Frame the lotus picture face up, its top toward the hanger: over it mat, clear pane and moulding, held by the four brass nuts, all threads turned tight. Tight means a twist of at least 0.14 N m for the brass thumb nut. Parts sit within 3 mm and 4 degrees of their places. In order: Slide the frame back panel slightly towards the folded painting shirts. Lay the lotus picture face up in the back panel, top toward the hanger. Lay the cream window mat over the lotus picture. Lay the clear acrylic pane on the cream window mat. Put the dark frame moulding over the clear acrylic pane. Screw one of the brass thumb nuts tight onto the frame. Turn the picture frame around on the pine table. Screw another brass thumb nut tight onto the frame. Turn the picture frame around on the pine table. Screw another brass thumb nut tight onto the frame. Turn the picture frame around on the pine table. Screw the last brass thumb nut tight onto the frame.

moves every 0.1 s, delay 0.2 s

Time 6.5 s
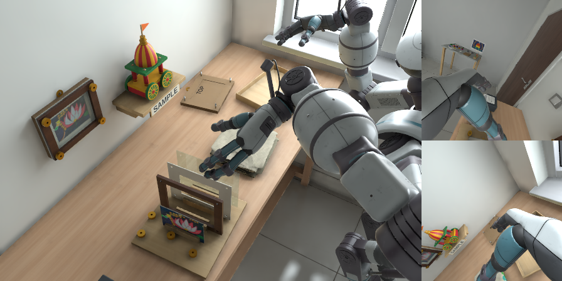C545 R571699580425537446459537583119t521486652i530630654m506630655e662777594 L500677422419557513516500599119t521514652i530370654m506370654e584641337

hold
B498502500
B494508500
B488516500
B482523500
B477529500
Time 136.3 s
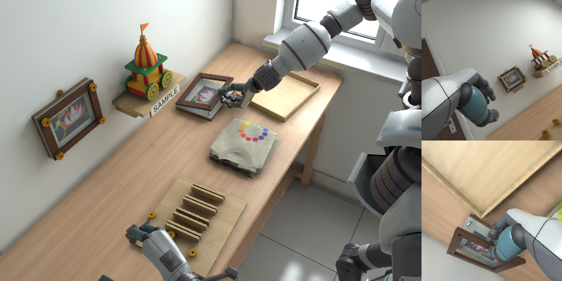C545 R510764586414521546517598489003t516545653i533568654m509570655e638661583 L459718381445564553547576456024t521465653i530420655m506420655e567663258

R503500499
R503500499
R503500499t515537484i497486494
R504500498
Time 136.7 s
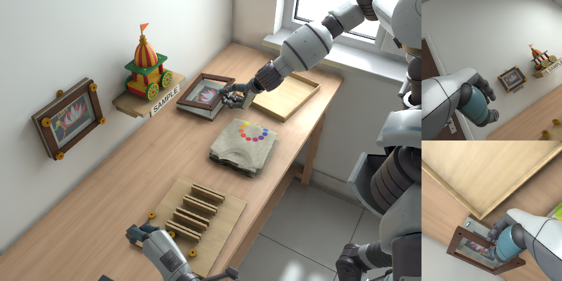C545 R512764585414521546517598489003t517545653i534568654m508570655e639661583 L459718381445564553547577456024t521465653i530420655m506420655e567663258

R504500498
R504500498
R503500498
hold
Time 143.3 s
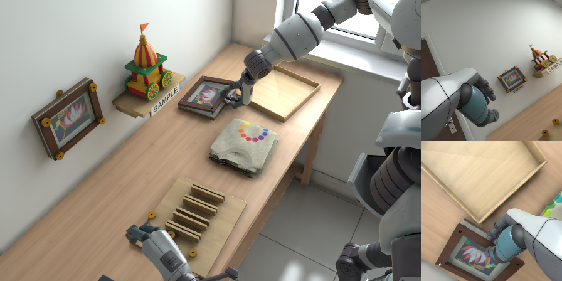C545 R513767585422548540542587477008t522544653i534573655m510572656e633655583 L459718381445564553547577456024t521465653i530420655m506420655e567663258

R504504497497500495500t500494499i500507499m500508499
R506507497t500494500i500508500m500509500
R506508497i500509501m499509500
R508506497500500499500t500499501i501510502m499507501
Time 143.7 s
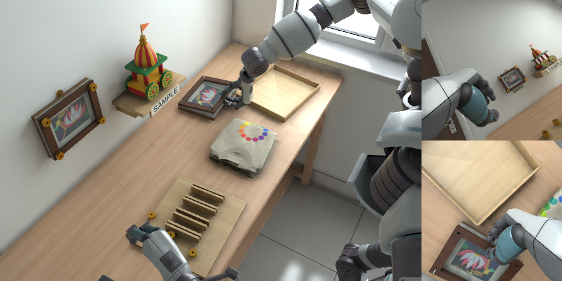C545 R514768584426556538549583473014t521540653i533574653m509575654e631654582 L459718381445564553547577456024t521465653i530420655m506420655e567663258

R508498496499500497500t500501500i500500501m500502500
R506493497496500491500i500497500m500502501
R500488500493500486500i500496500
R493488503491500483500m500498501
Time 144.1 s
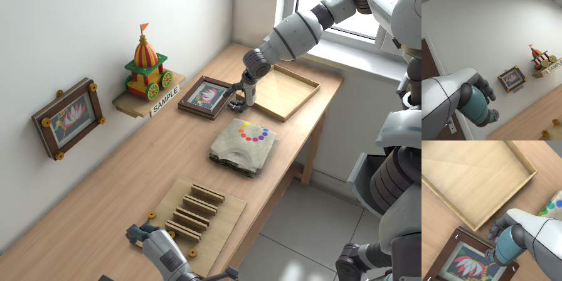C545 R518769583428559537552581472023t521537653i534582655m509580654e632655583 L459718381445564553547576456024t521465653i530420655m506420655e567663258

R492493504490500481500m500498500
R493497504491500482500i500499500e465498492
R495500503492500484500e467500491
R497502501493500487500e472503492
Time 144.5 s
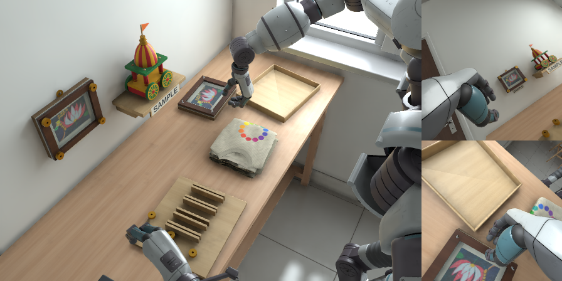C545 R516766583445579528570562463021t521538653i534579655m509579655e623651581 L459718381445564553547576456024t521465653i530420655m506420655e567663258

R497502498494500489500
R499502498497500493500
R499500500
hold
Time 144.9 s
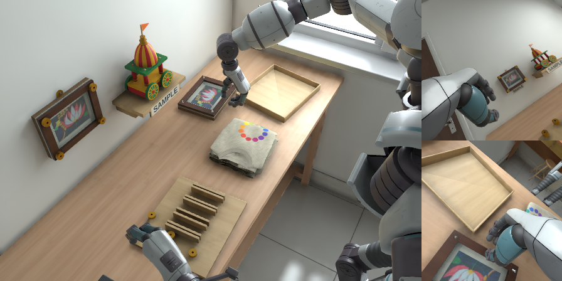C545 R516767583460590519579544458020t521538653i534578655m509579654e611652577 L459718381445564553547576456024t521465653i530420655m506420655e567663258

hold
R500502501499500498500
R500503502497500495500
R499505501497500495500
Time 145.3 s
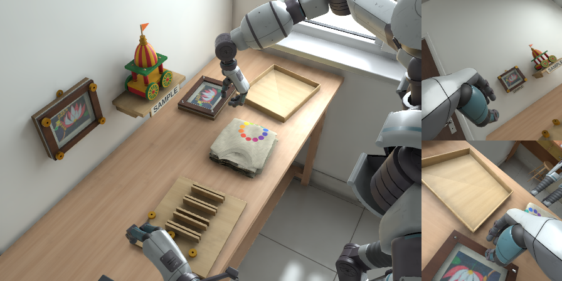C545 R516767583461590519580543458020t521538653i534578655m509579654e609653577 L459718381445564553547577456024t521465653i530420655m506420655e567663258

R498504500499500497500
hold
hold
R501501500
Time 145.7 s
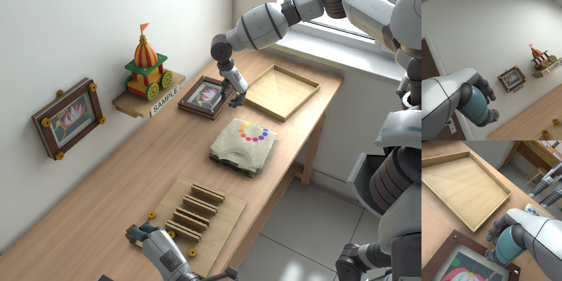C545 R516769583466593517582537457020t521538653i534578655m509579654e606655575 L459718381445564553547576456024t521465653i530420655m506420655e567663258

hold
hold
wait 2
R500501500
hold
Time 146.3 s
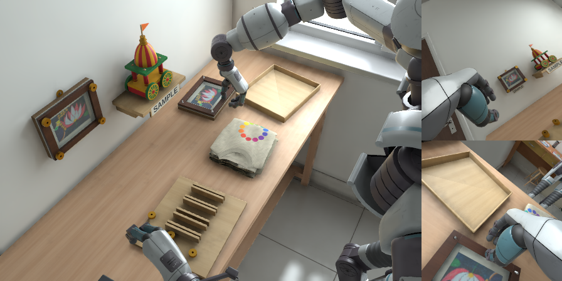C545 R516769583466593517582538457020t521538653i534578655m509579654e606655575 L459718381445564553547577456024t521465653i530420655m506420655e567663258

hold
R500494500t500496500i500504500m500503500
R499485499499501499500t500491500i500508500m500507500e501490500
R497473493499502499500t500491500i500509500m500508500e501484500
R495467485498503498500i500506500e499482499
R492472472497505497500t500498500
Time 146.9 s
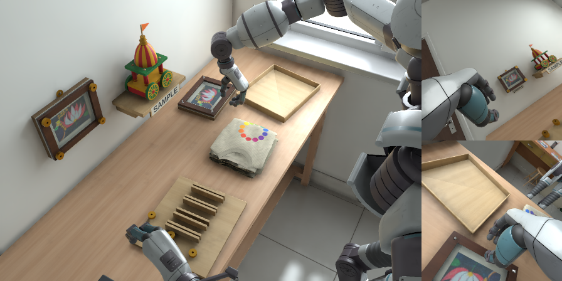C545 R516765583467593517582537456031t521532653i534583655m509583654e606653576 L459718381445564553547577456024t521465653i530420655m506420655e567663258

R488479462496507495500
R485489454496508494500e477498491
R483495451495509494500e474501489
R484498449494509494500e473504488
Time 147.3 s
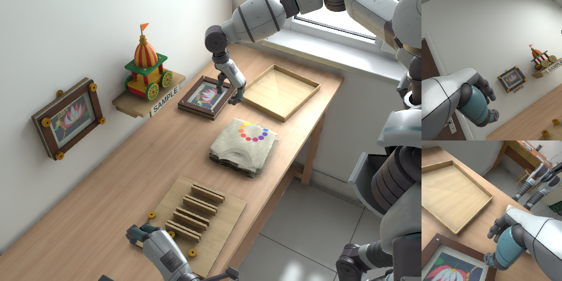C545 R513754570473595515579531448038t521529653i534587655m509587654e604648575 L459718381445564553547577456024t521465653i530420655m506420655e567663258

R484497449494509494500e474505487
R484499449494509494500e474507486
R483499450495510494500e474507485
R482499450495510495500e475507485
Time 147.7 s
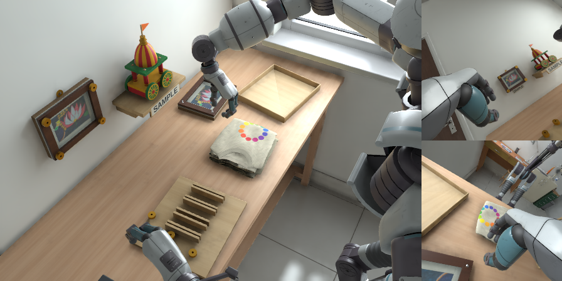C545 R506753548483598511574520436038t521529653i534587655m509587654e593649569 L459718381445564553547576456024t521465653i530420655m506420655e567663258

R481499450495509496500e477508485
R480500451496509496500e476509483
R479500451496509497500e475508482
R477500452496509497500e475508481
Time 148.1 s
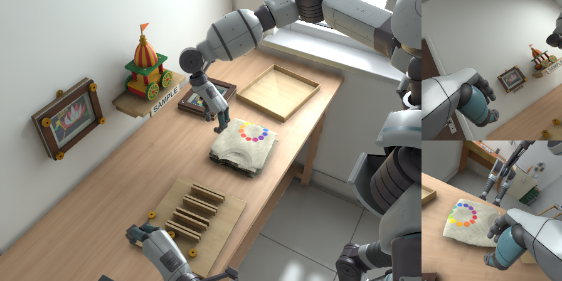C545 R499753526492600506565510425038t521529653i534587655m509587654e582652563 L459718381445564553547576456024t521465653i530420655m506420655e567663258

R477501452497509497500e476509480
R475501453497509498500e476509479
R474500453498509499500e477507478
R474501454498509499500e477508477
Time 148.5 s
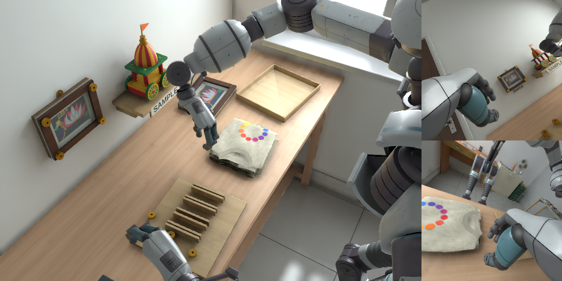C545 R490753505498600503555503416038t521529653i534587655m509587654e571655554 L459718381445564553547576456024t521465653i530420655m506420655e567663258

R472501454498509500500e477507476
R472502455499509500500e477507474
R471502455499508501500e477507472
R470500456499508501500e478506471
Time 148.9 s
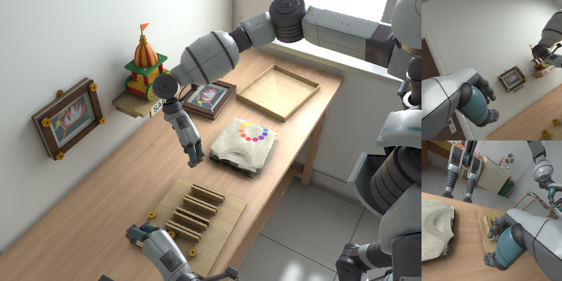C545 R479753485501600500543500410038t521529653i534587655m509587654e560658543 L459718381445565553547576456024t521465653i530420655m506420655e567663258

R470502456500509501500e477507469
R469502456500509501500e480514469
R469501456500508501500e482518468
R469503456500508501500
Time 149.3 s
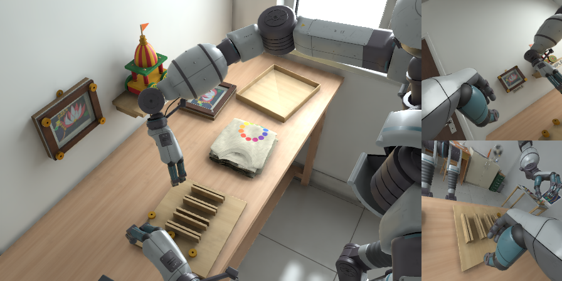C545 R466754466501600500531500405038t521529653i534587655m509587654e551661530 L459718381445564553547576456024t521465653i530420655m506420655e567663258

R470504457500508501500e484520464
R473508462500508502500e489527467
R478514470500506502500e493530469
R486515482501504501500e497526477
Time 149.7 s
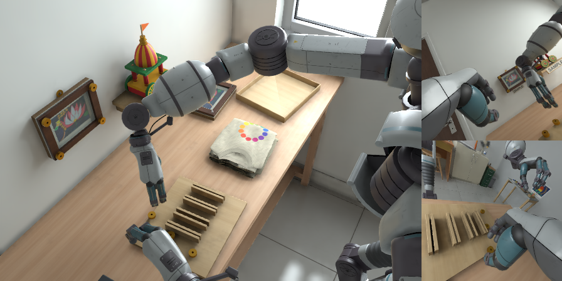C545 R454755447501600499520499402038t521529653i534587655m509587654e543669515 L459718381445564553547576456024t521465653i530420655m506420655e567663258

R493514491e500522486
R497509498500501501500
hold
hold
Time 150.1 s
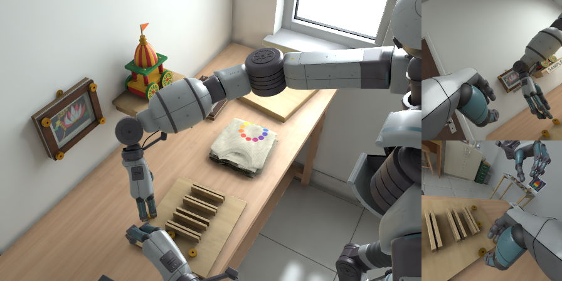C545 R449761440501600500515500401038t521529653i534587655m509587654e541680504 L459718381445564553547576456024t521465653i530420655m506420655e567663258

hold
hold
hold
R500504500
R501509501
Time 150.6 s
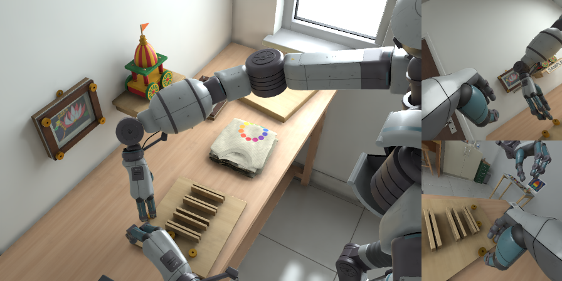C545 R449761440500600500515500401038t521529653i534587655m509587654e541681504 L459718381445564553547577456024t521465653i530420655m506420655e567663258

R502516502
R502519502
R502519502
R501516501
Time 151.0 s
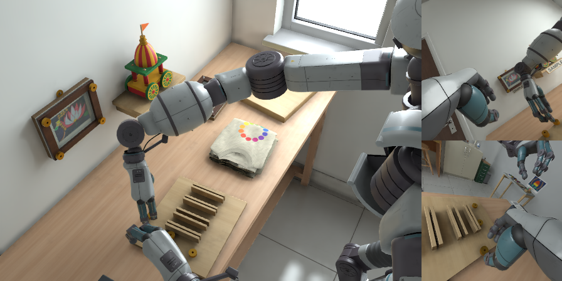C545 R449765441500600500515500401038t521529653i534587655m509587654e541683503 L459718381445564553547576456024t521465653i530420655m506420655e567663258

R500510501
R500506500
hold
hold
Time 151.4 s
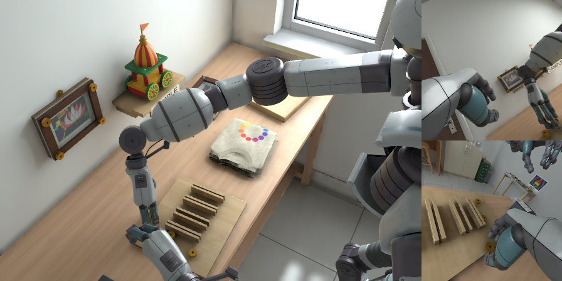C545 R450771441500600500515500401038t521529653i534587655m509587654e542687501 L459718381445564553547576456024t521465653i530420655m506420655e567663258

R500501500
hold
hold
R500502500
R500503500
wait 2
R500501500t500504500i500497500m500497500
R500500501t500507500i500493500m500493500
R500500501t500510500i500490500m500490500
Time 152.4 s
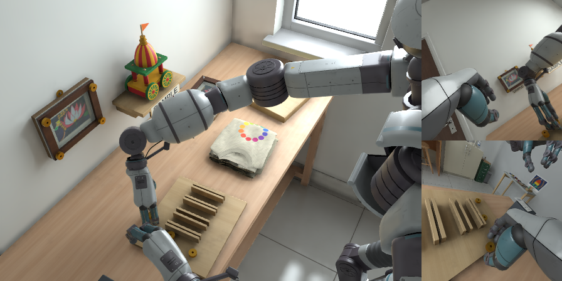C545 R450772441500600499514499401038t521529653i534587655m509587654e542688501 L459718381445564553547577456024t521465653i530420655m506420655e567663258

Rt500504500i500495500m500497500
Rt500504499m500499499
Rt501508498i499497499m500497499
Rt501511497i499495498m500494498
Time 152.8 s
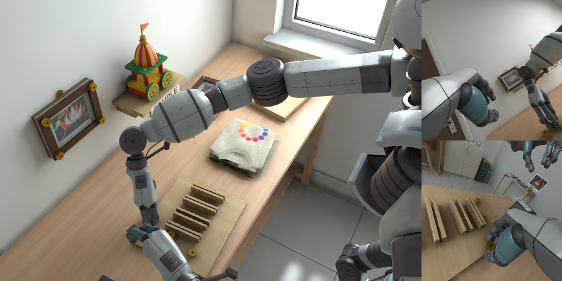C545 R450772441500600500515500401022t521537653i534579655m509579654e542688501 L459718381445564553547577456024t521465653i530420655m506420655e567663258

hold
Ri500495499
R500498500t500504500i500497500m500499500
R500491500e499492504
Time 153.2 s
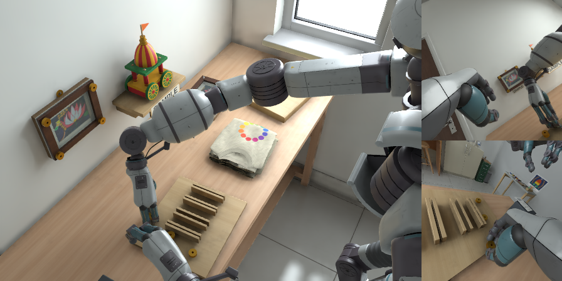C545 R450772441500600500515500401016t522541652i533578654m509577653e542688501 L459718381445564553547576456024t521465653i530420655m506420655e567663258

R501483501i499496499m500498500e500488509
R504472505t501506499i499495499m500497500e502483519
R509465511500499500500e506481528
R517466522500498500500t501507498i499495499m500497499e512482539
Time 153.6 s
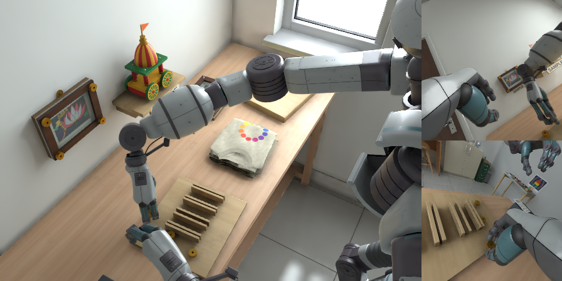C545 R450767442500600500514500401017t521540653i534578655m509577654e542685503 L459718381445564553547577456024t521465653i530420655m506420655e567663258

R525474531t501509497i499494498m500496498e518486545
R531486539499497499500t502510497e524492547
R533492542499496499500e527494545
R535499543499497499500e530498544
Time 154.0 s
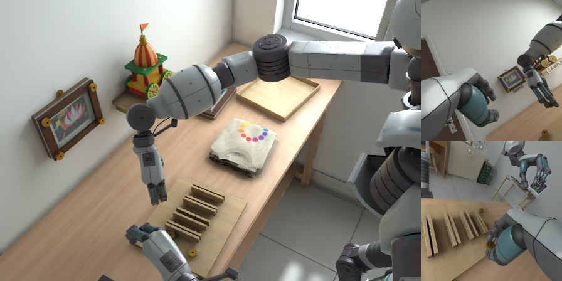C545 R458755452499600501517501401016t521541653i534577655m509576654e547678519 L459718381445564553547577456024t521465653i530420655m506420655e567663258

R535499544500497499500m500496499e531498542
R536498544500496499500e532498539
R536498544500496499500e533497536
R535498545500497499500e533496534
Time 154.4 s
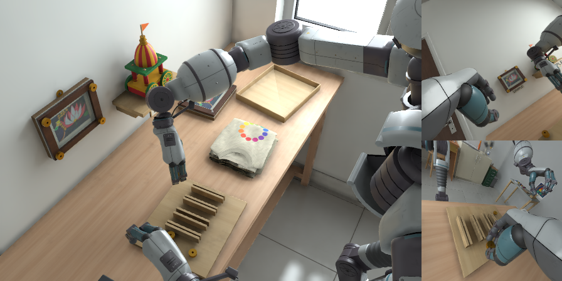C545 R472753470499600500522500402015t522541653i534577654m509576654e559676538 L459718381445564553547576456024t521465653i530420655m506420655e567663258

R534499545500497499500e533496531
R533500545499496499500e533497528
R532498546499496499500e533496526
R531499547500497499500e532497524
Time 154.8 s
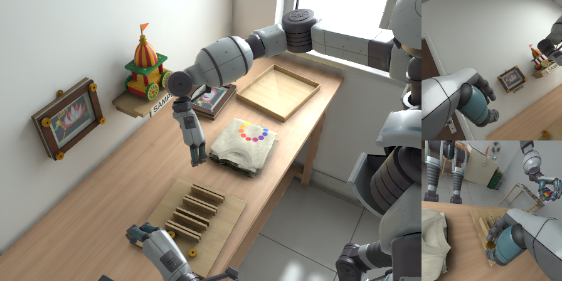C545 R486752489499600500526500404015t522541653i534577654m509576654e573674553 L459718381445564553547577456024t521465653i530420655m506420655e567663258

R529499548500497499500e532496522
R527499549500496499500e529495519
R526499549500496499500e527495516
R524500550501496499500e525496514
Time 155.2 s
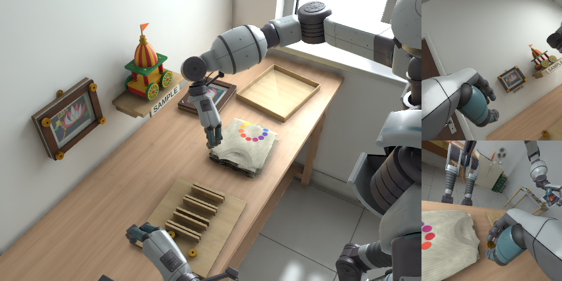C545 R499752509499600499531500405015t522541653i534577654m509576654e587673564 L459718381445564553547577456024t521465653i530420655m506420655e567663258

R521500551501496499500e523495512
R519501552500496499500e519497510
R517499553500496499500e517496508
R515500553501496499500e513496506
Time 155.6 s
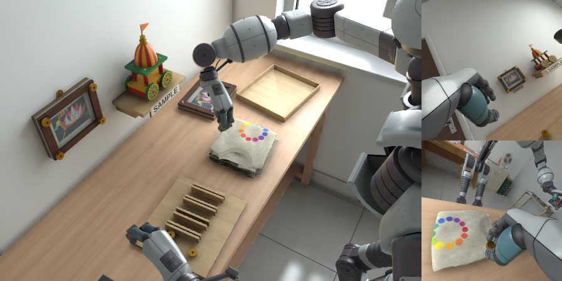C545 R509752530500600499537500407015t522541653i534577654m509576654e598671570 L459718381445564553547576456024t521465653i530420655m506420655e567663258

R513501553501496500500e509496504
R510501554501497500500e505497502
R508501555501497499500e500498500
R507502555501496499500e494499498
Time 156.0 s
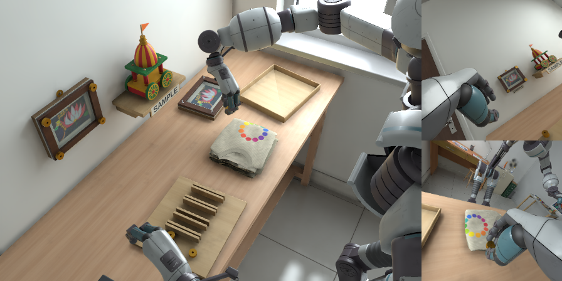C545 R515752553499600499542499409015t522541653i534577654m509576654e605669573 L459718381445564553547577456024t521465653i530420655m506420655e567663258

R505502555501496500500e491499497
R504501555501496500500e487499495
R505503555501496499500e482501492
R504503555501496499500e477502488
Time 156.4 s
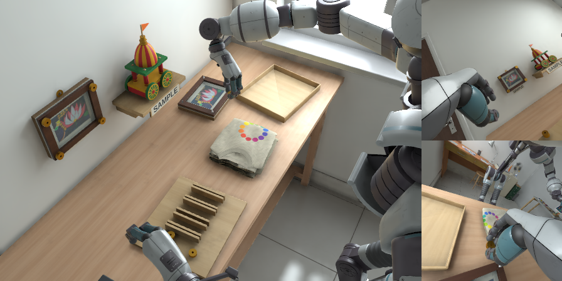C545 R517752576499600499547499412015t522541653i534577654m509576654e604669573 L459718381445564553547576456024t521465653i530420655m506420655e567663258

R503504554502496500500e471503485
R503512546502496500500
R502518536
R501521521502498499500
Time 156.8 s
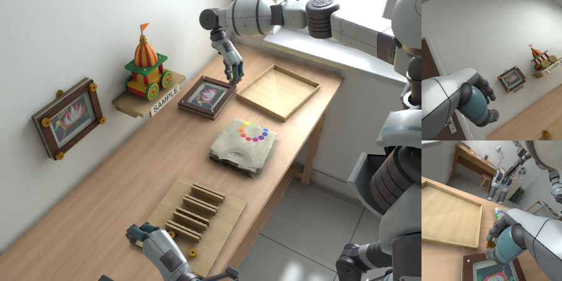C545 R520753599500600498552499414015t522541653i534577654m509576654e594670568 L459718381445564553547576456024t521465653i530420655m506420655e567663258

R499517510
R499510503
hold
Rt501507498i500496499m500497498
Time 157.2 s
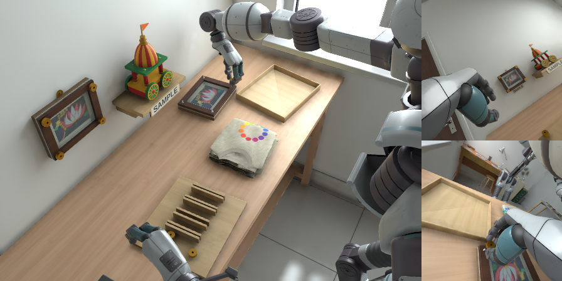C545 R520761607500600499553499415015t522541653i534577654m509576654e581676559 L459718381445564553547576456024t521465653i530420655m506420655e567663258

hold
Rm500497499
hold
hold
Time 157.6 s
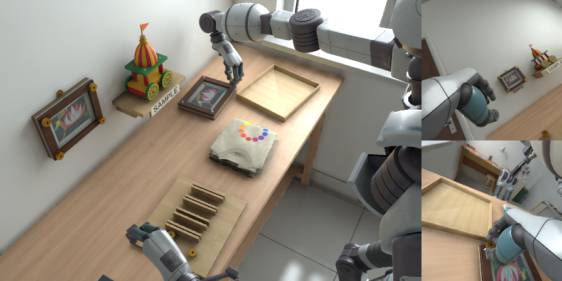C545 R520761607500600500554500416016t522540653i534577654m509576653e580677558 L459718381445564553547577456024t521465653i530420655m506420655e567663258

hold
hold
R499500500
hold
hold
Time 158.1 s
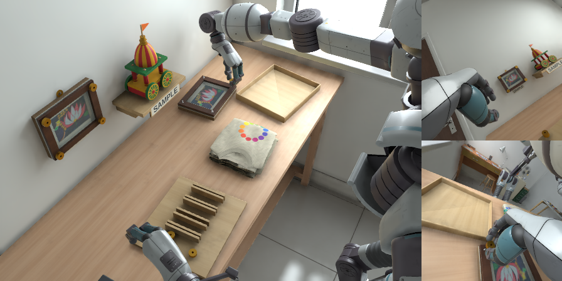C545 R520761607500600500554500416016t522541653i534577654m509576654e580677558 L459718381445564553547577456024t521465653i530420655m506420655e567663258

hold
R497500503
R496500504e467509471
R496500500500500500500e475507477
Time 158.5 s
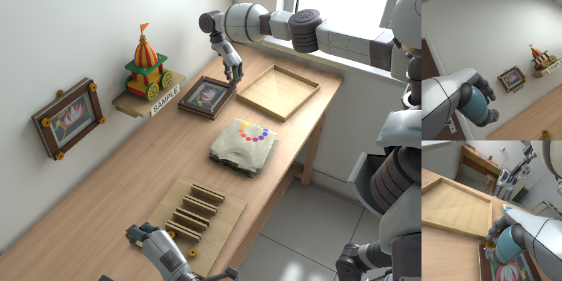C545 R520761607500600500554500416016t522541653i534577654m509576654e580677557 L459718381445564553547576456024t521465653i530420655m506420655e567663258

Ri499496499
hold
Rt502507498
hold
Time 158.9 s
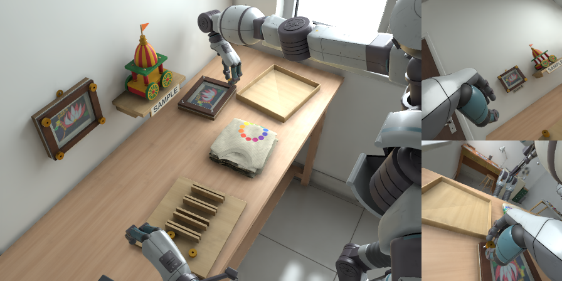C545 R519761607500600500553500416016t522541653i534577655m509576654e570679549 L459718381445564553547576456024t521465653i530420655m506420655e567663258

hold
R499502500e507499505
R500502500e508499507
Re505499504
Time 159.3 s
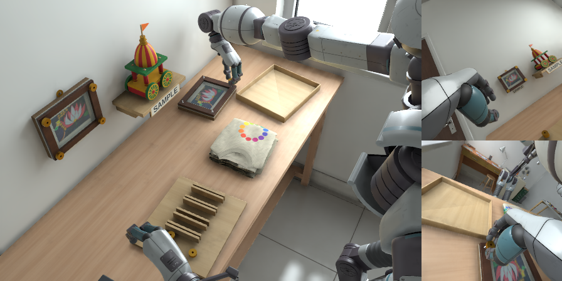C545 R519761608500600500553500416016t522541653i534578655m509576654e571679549 L459718381445564553547576456024t521465653i530420655m506420655e567663258

Re501499500
Re501500500
Re501500500
Re500499500
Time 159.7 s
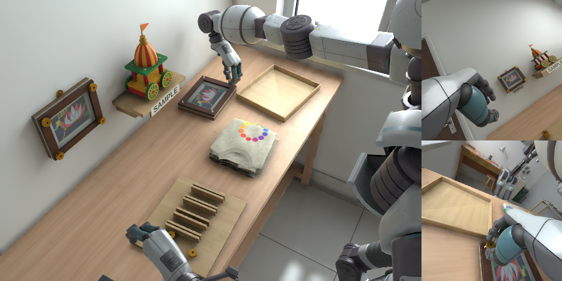C545 R519762608500600500553500416016t522541653i534578655m509576654e572679551 L459718381445564553547577456024t521465653i530420655m506420655e567663258

R500500500e500499500
Re500500499
hold
hold
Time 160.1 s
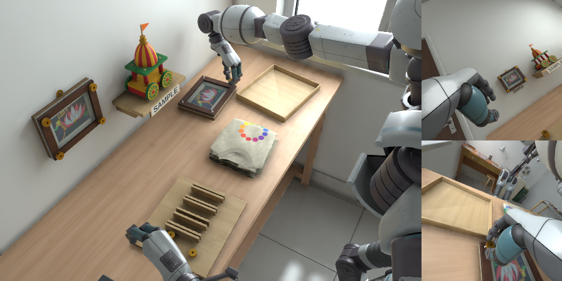C545 R519762608500600500554500416016t522541653i534578655m509576654e572679551 L459718381445564553547576456024t521465653i530420655m506420655e567663258

Re501500500
R500501500e500500499
Re500500499
Re500500499
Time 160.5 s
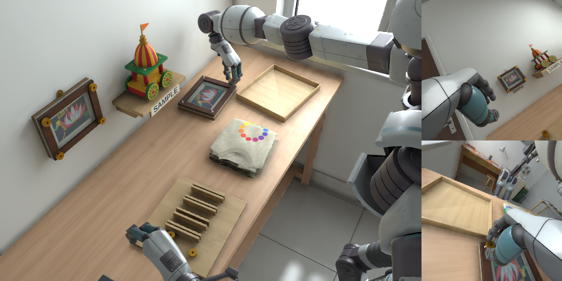C545 R519762608500600500554500416016t522541653i534578655m509576654e572679551 L459718381445564553547576456024t521465653i530420655m506420655e567663258

Re501500499
hold
hold
R500502501e500501498
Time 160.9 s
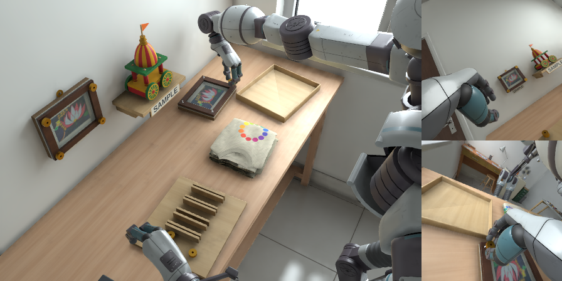C545 R519762608500600500554500416016t522541653i534578655m509576654e572679551 L459718381445564553547576456024t521465653i530420655m506420655e567663258

R501504501t500507498e499502497
Re499502497
R500500500500500501500e500499499
hold
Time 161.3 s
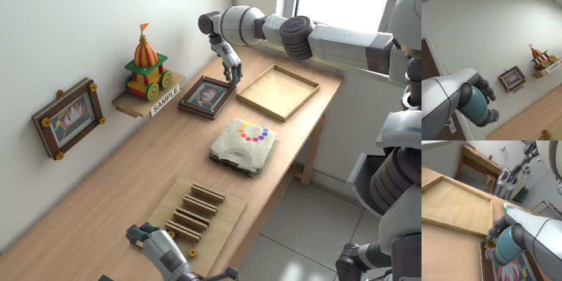C545 R519763608500600500554500416016t522541653i534578655m509576654e572680551 L459719381445565553547576456024t521465653i530420655m506420655e567664258

R500500500
hold
hold
R500499500500502500500e507496507
